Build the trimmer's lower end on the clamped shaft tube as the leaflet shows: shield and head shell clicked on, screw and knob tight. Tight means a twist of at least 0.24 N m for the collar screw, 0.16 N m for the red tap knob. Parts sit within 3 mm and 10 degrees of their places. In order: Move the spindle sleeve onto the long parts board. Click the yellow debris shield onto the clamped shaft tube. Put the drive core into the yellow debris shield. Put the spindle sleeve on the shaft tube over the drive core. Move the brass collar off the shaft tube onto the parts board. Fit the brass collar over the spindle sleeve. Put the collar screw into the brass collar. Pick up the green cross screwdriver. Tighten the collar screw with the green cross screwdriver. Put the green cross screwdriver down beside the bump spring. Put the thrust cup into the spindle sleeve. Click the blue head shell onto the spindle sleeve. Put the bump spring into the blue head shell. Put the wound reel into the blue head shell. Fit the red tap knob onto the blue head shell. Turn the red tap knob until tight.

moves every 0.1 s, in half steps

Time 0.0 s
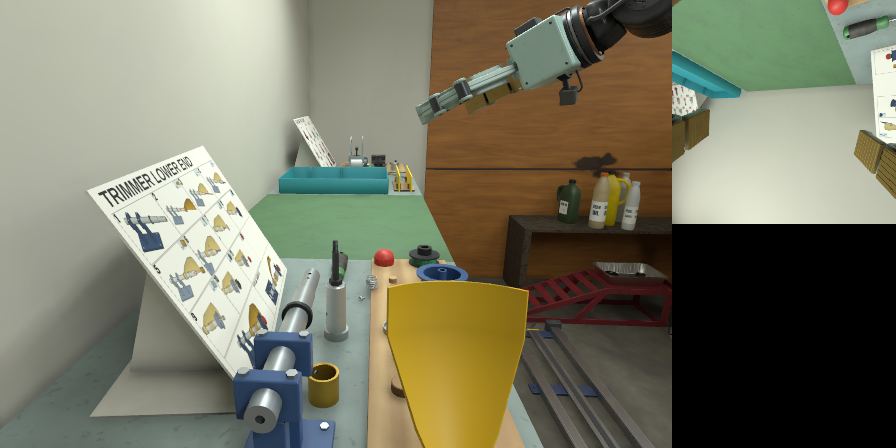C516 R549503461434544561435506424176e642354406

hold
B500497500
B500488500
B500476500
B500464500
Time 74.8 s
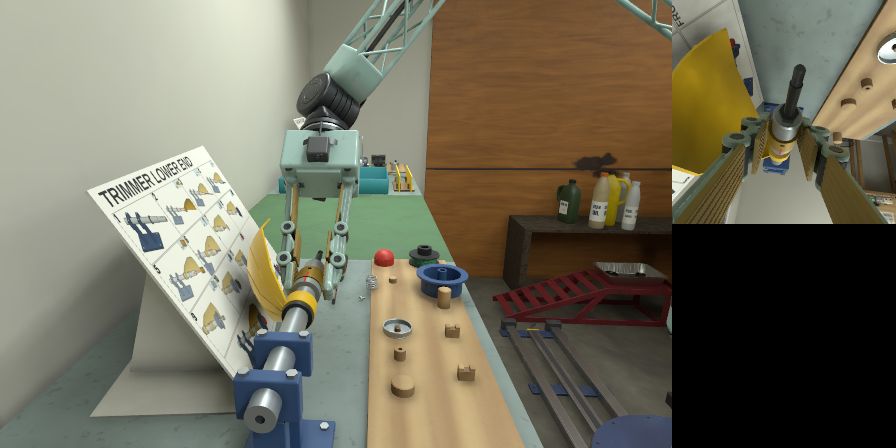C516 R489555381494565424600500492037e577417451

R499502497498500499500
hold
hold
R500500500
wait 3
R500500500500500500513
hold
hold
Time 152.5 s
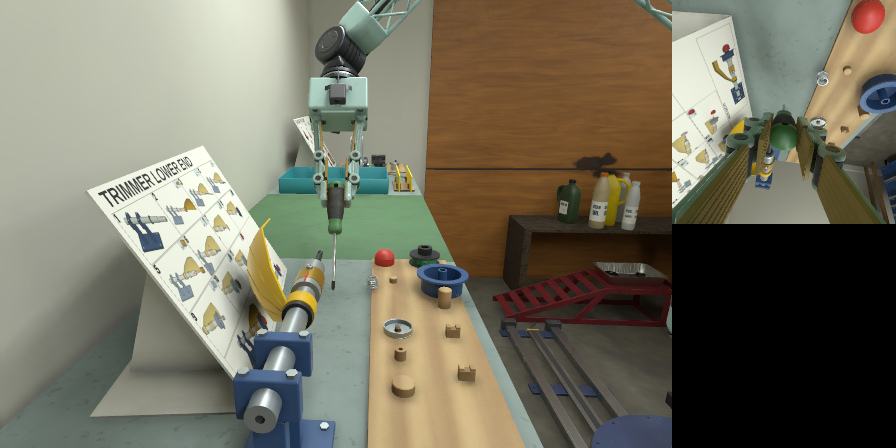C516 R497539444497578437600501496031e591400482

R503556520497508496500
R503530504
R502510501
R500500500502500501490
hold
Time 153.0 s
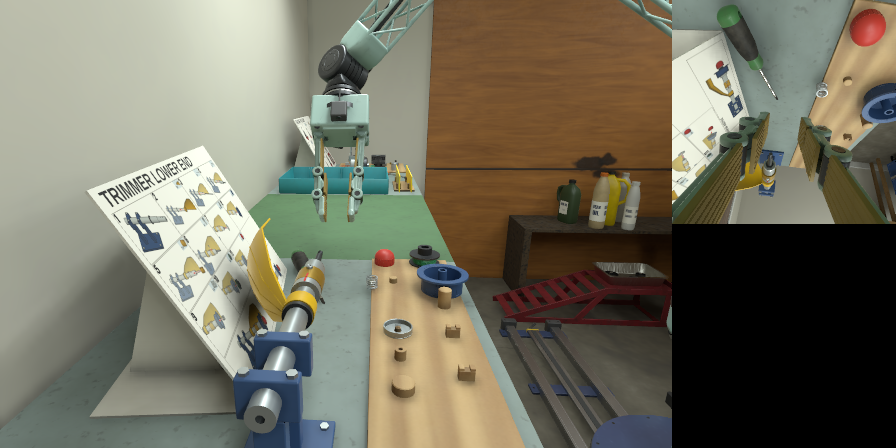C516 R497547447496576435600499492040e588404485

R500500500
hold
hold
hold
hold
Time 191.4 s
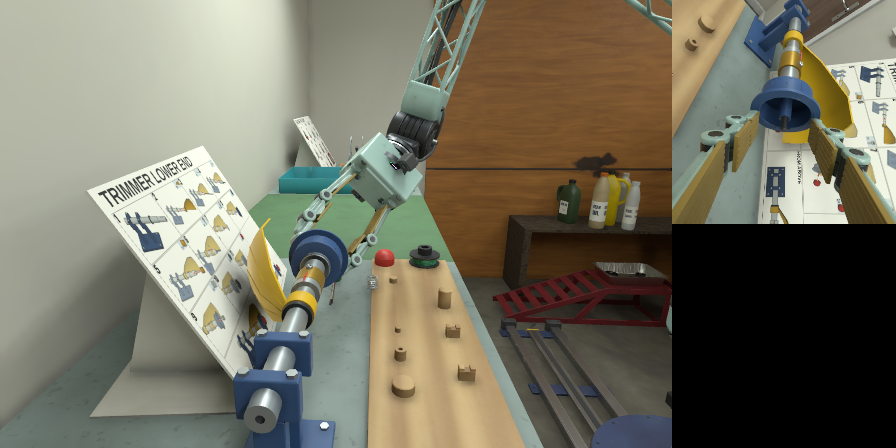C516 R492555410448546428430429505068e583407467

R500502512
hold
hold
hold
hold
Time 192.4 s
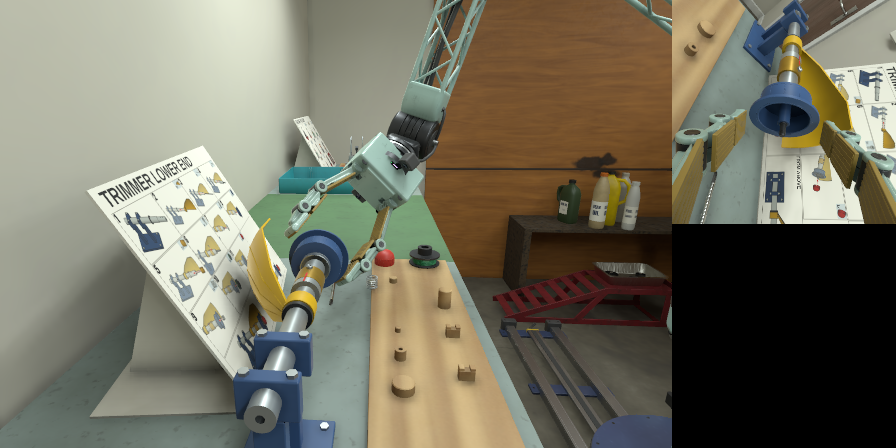C516 R492554407448546428430429505100e583407466

R502498485
R500498496
hold
R500500500500498500480
hold
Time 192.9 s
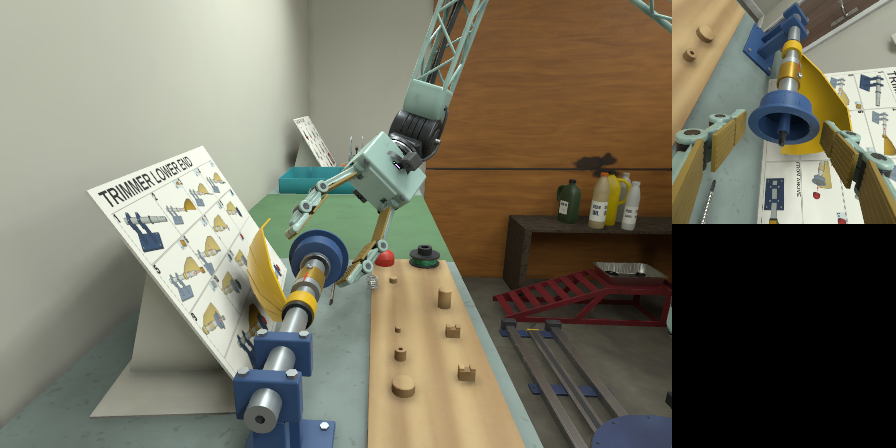C516 R493553405448546428430429505100e584407465

hold
hold
hold
hold
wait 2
R500500504
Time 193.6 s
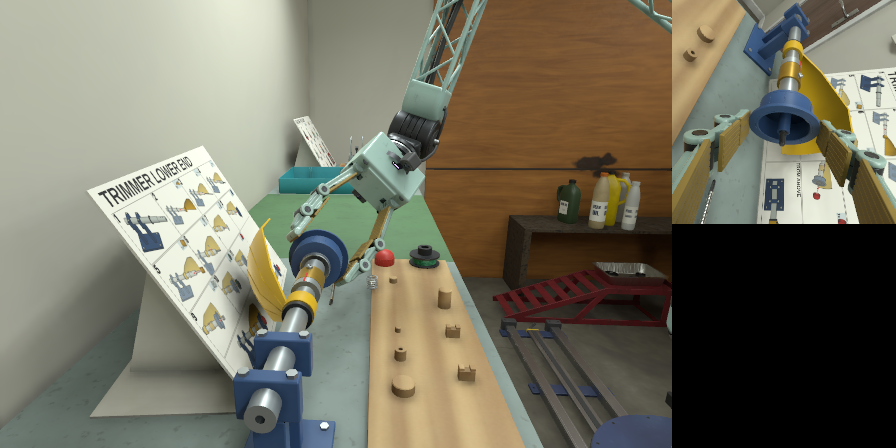C516 R492554405449546427430429505090e584407465

R501500507
hold
hold
R500500500500502500514
R500500496
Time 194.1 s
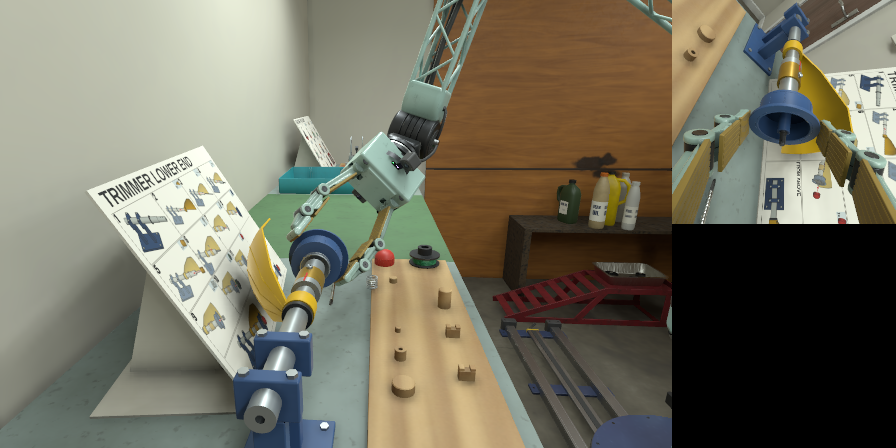C516 R493554406449546427430429505090e583407465

hold
hold
hold
hold
hold
R503500520504492505500
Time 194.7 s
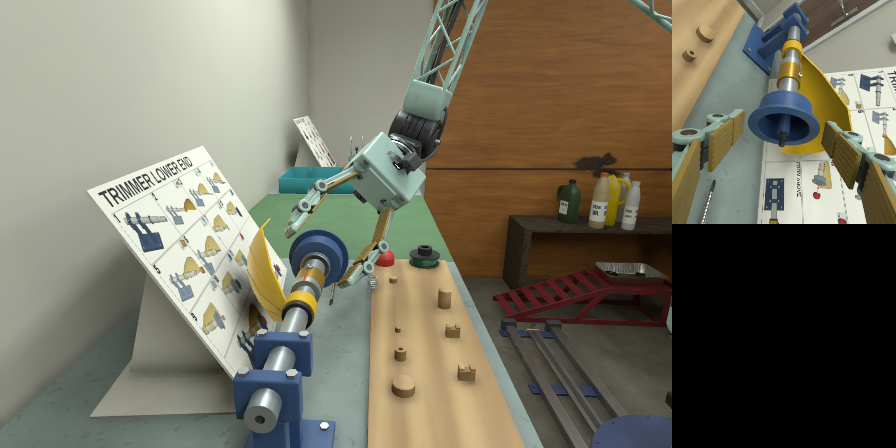C516 R493554405449546427430429504104e584407465

R508500539512482511494
R515500547520470518500
R521500544527462525486
R523500541533456528500
R524500534533454528492
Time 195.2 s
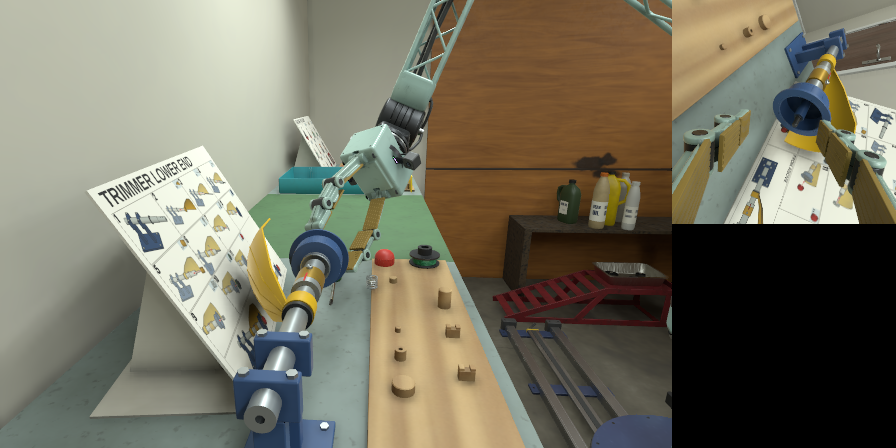C516 R498553417462553424452419466087e585405474

R522502531533456528500
R523502529534456529491
R522500526535456527500
R522502526535456527491
R523502524534454529500
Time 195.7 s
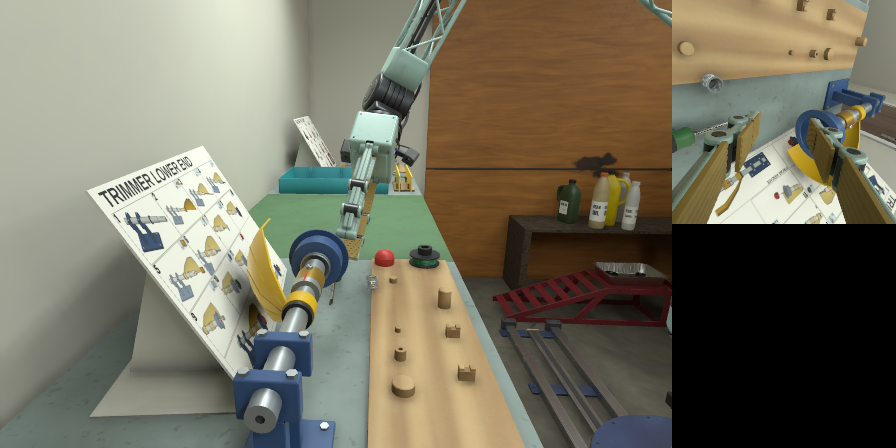C516 R504554425476568431498428430064e590400476

R523500524534456529492
R523502524534456526500
R524500523535456527491
R524502523535456527500
R527504522535456527494
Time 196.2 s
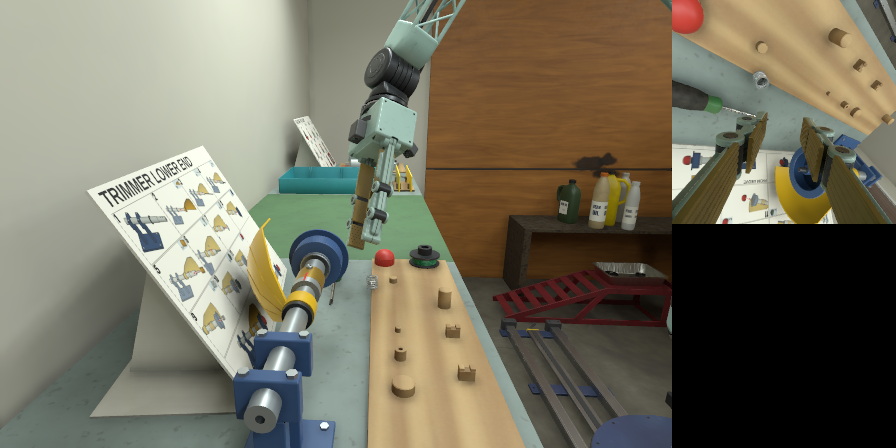C516 R510554432481582446547459422044e596392472

R528508527535456527500
R530510528535456527500
R527520525535458527500
R522536517532460525500
R511546501522474517500
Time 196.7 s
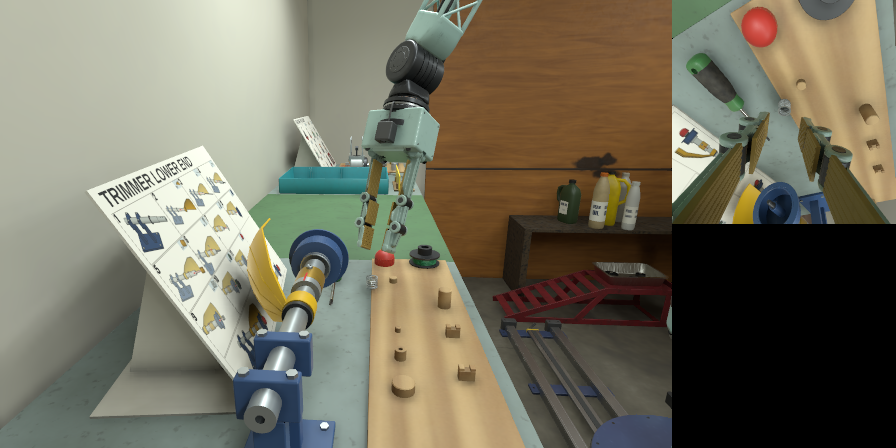C516 R516559439477590462579494439042e601386467

R499546490512488507500
R495530488
hold
hold
hold
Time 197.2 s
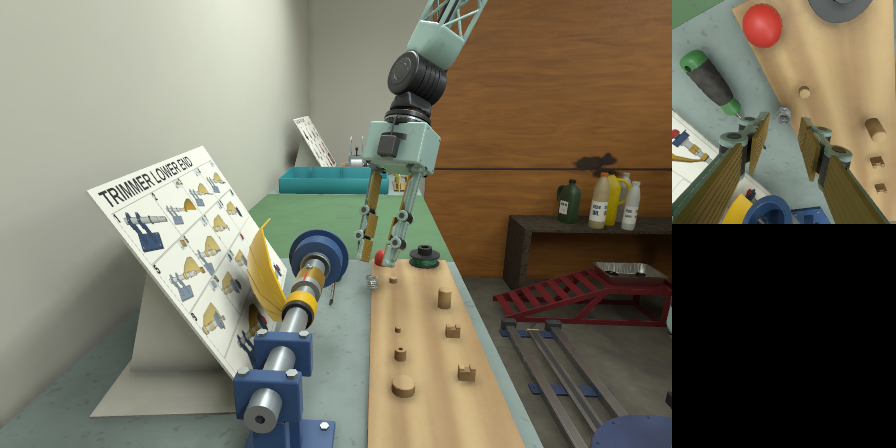C516 R516566437476591465582500443042e598389464

R496514495
R491524491500500500497
R490532490
R492528489500502500493
R496520491
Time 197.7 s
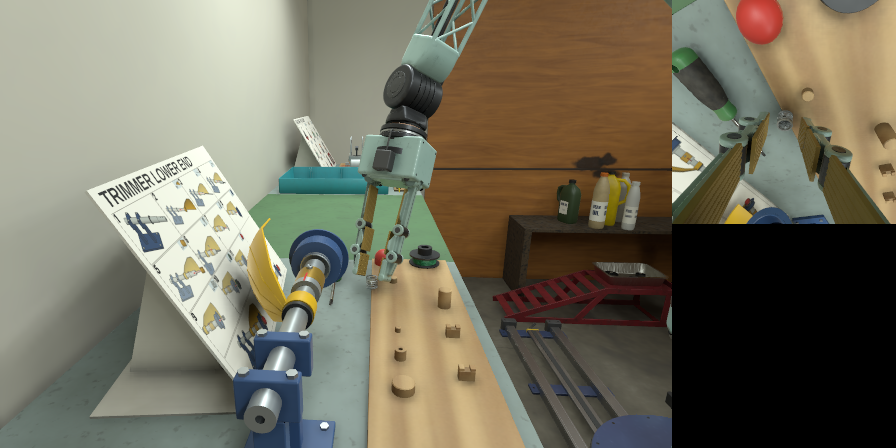C516 R514572435477591466582499443042e594393463

R497512494499500502482
R499504497
R500504500
R500502500
hold
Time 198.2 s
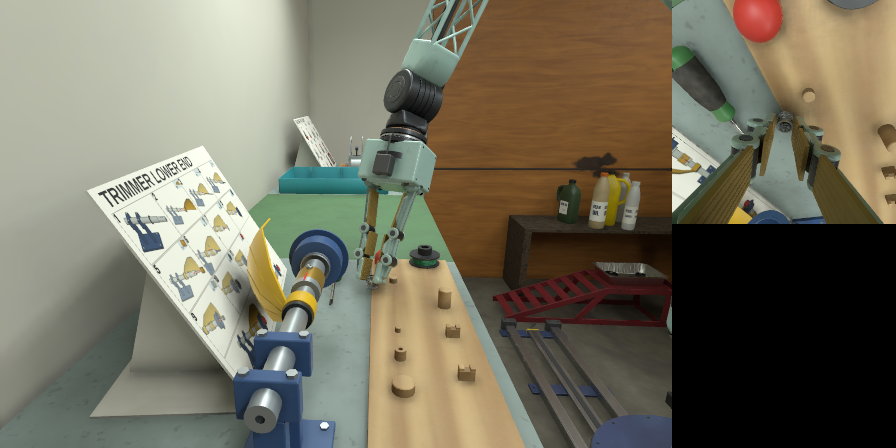C516 R514574434476591465582500443024e593395462

hold
R500500500500500500487
R500500500
hold
hold
hold
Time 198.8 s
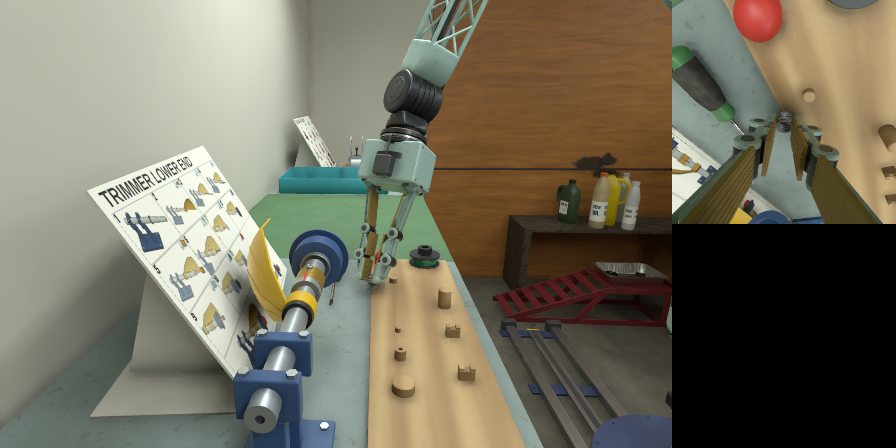C516 R514574434476591465582500443020e593395462

hold
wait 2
R497486496496506495500
R494472494489514487500
R490470494480522478500
R482474492473530471500
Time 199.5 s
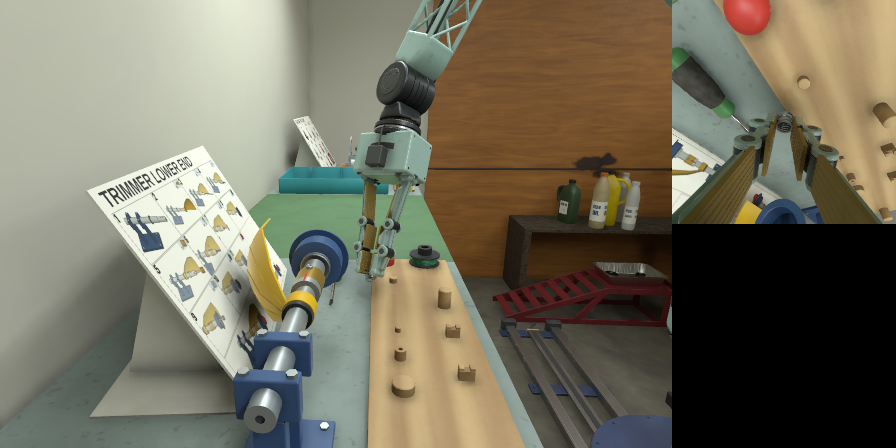C516 R513569433480590461575488435020e593394464

R478480490467534468500
R478482490466536467500
R478486490466536467500
R481486489464536466500
R481486489463536468500
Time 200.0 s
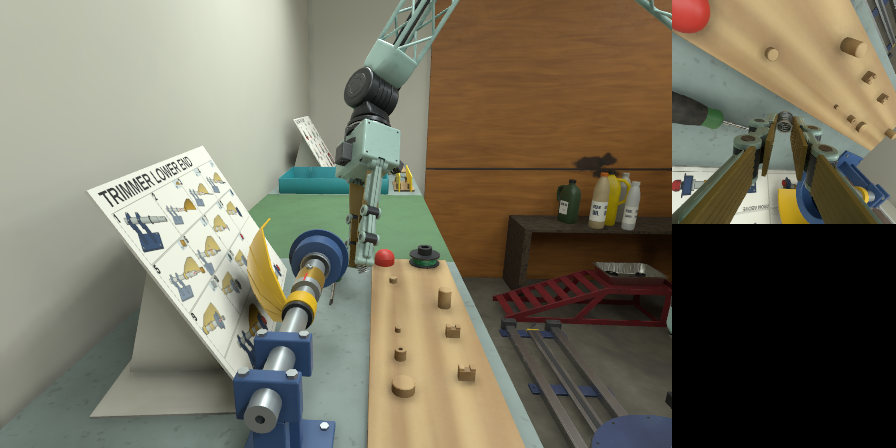C516 R507564430492580441539448424020e587403473

R480488491465538469500
R480488491465538469500
R481490489465538469500
R481490489465538469500
R481488489466538467500
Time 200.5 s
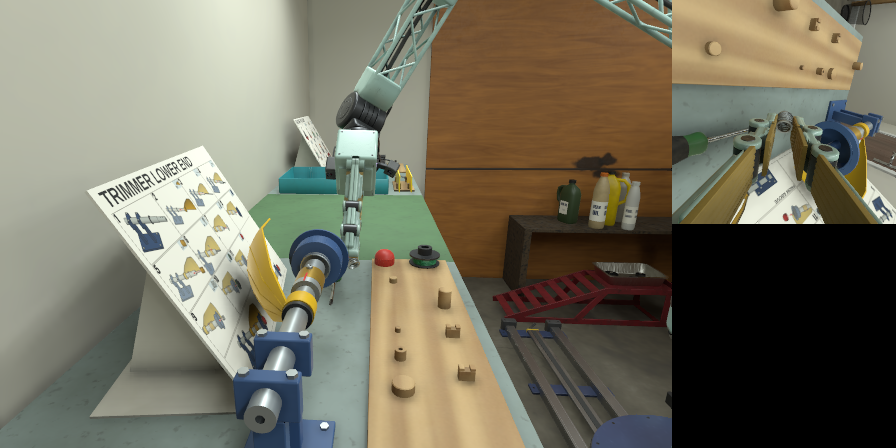C516 R502561427490562422493422438020e581414482

R478488490466538467500
R478488490465538469500
R479488488465538469500
R480488487466538467500
R479488484467536468500
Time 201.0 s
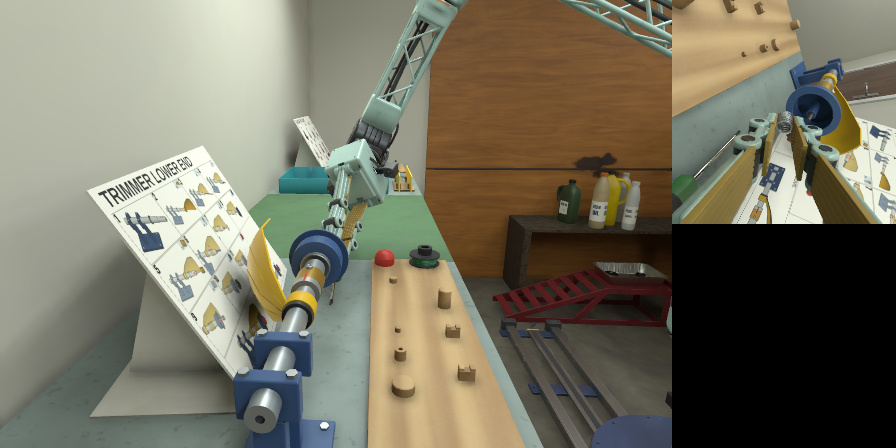C516 R497557424477542412449418474020e577421486

R479488481469536469500
R482490479473530474500
R486492476480524482500
R491496472488512489500
R495498472496504495500
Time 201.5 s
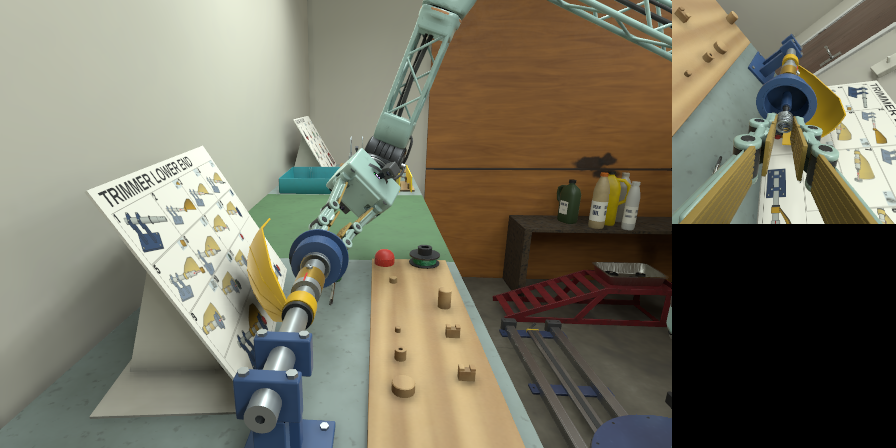C516 R492555417463529412430429506020e575424483

R498502483
hold
hold
hold
hold
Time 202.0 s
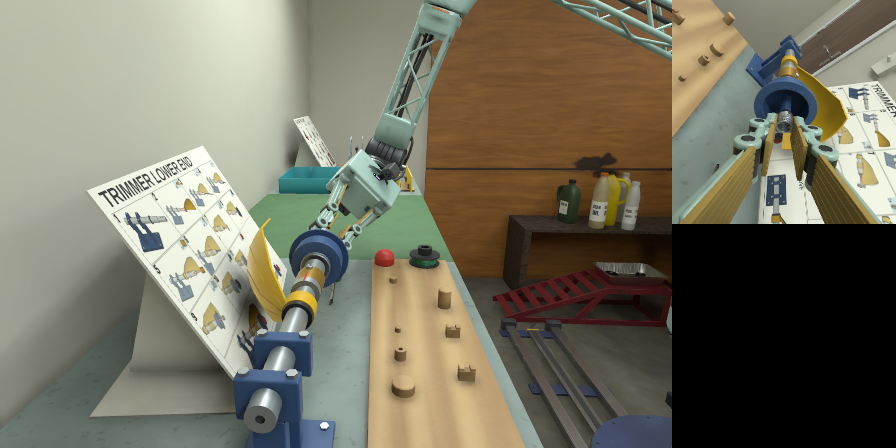C516 R492555415463529412429430506020e575424482

R500500496
R500500491
R500500488503500499500
R500500488
R500498488
